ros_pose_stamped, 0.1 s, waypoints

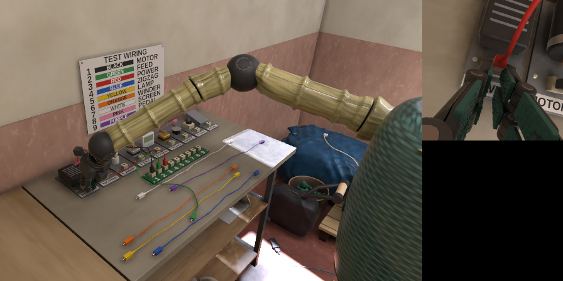R 995 97 43, 49 -10 -87, -20 -98 0, 12. Base. Camera 239 750 773, 36 -79 -50, -89 -46 7
pose: {position: {x: 0.9947, y: 0.0966, z: 0.0426}, orientation: {x: 0.961, y: -0.098, z: 0.256, w: 0.026}}
gripper: {position: 0.0118}
base: {forward: 0.0000, left: 0.0000, turn_left: 0.000}

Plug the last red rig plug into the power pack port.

pose: {position: {x: 0.9948, y: 0.0967, z: 0.0370}, orientation: {x: 0.963, y: -0.098, z: 0.249, w: 0.028}}
gripper: {position: 0.0002}
base: {forward: -0.0002, left: 0.0000, turn_left: 0.001}
